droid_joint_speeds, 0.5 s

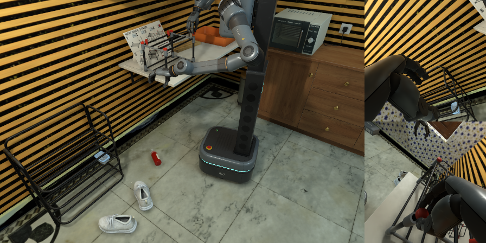R joints -49 125 16 117 -19 32 87, 412 -236 1063, 0 0 -100, 29 96 0, 18, tips 17 29 123, 25 65 125, 6 64 124, -14 58 121. L joints -47 47 3 123 6 -12 39, 398 417 955, 40 -1 -92, -92 1 -40, 60, tips 17 -9 124, 27 -85 125, 6 -85 125, -16 -85 121. Torso joints 783. Base. Camera -220 1557 1642, 31 -74 -60, -93 -37 -2

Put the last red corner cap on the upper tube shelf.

[-0.14, 0.04, 0.06, 0.00, 0.09, -0.07, -0.12, 0.97, 0.000, 0.000, 0.000, 0.000, 0.000, 0.000, 0.000, 0.000, 0.000, 0.000, 0.000, 0.000, 0.00, 0.00, 0.00, 0.00, 0.00, 0.00, 0.00, 0.37, 0.000, 0.000, 0.000, 0.000, 0.000, 0.000, 0.000, 0.000, 0.000, 0.000, 0.000, 0.000, 0.000, 0.000, 0.000, 0.000]
